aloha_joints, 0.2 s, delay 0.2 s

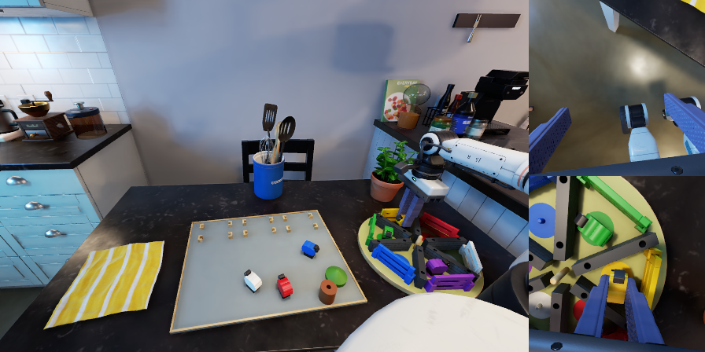R joints 94 106 -100 71 -89 84 -84, 220 -730 58, 0 0 -100, 76 -65 0, 21. L joints 104 48 -88 114 104 -98 67, 396 194 200, 0 0 -100, 0 -100 0, 128. Torso joints 302. Base. Head -42 31. Camera 137 -60 525, 64 -57 -51, -67 -74 0
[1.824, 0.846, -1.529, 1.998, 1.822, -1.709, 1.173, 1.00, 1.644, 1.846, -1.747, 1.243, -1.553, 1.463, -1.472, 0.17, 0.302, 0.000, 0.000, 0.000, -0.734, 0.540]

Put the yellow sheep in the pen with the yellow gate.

[1.823, 0.846, -1.529, 1.998, 1.822, -1.709, 1.173, 1.00, 1.631, 1.839, -1.788, 1.235, -1.531, 1.414, -1.476, 0.00, 0.302, 0.000, 0.000, 0.000, -0.734, 0.540]
